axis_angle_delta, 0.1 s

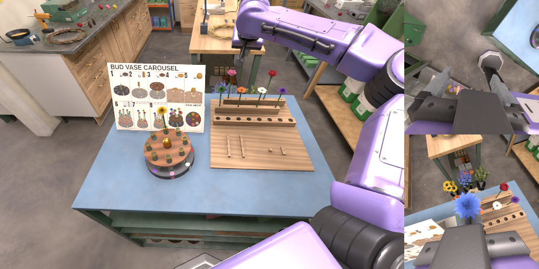R 666 -426 342, 58 -39 -71, -56 -83 1, 5. L 374 453 443, 0 0 -100, 0 -100 0, 94. Base. Head -23 50. Camera 121 -30 635, 60 -25 -76, -38 -92 0

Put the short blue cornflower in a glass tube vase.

right position: -3.6 6.9 -0.9; rotation: 0.05 0.12 0.99 4.0; gripper: 0.7
left position: 0.0 0.0 0.0
base: 0.0 0.0 0.0
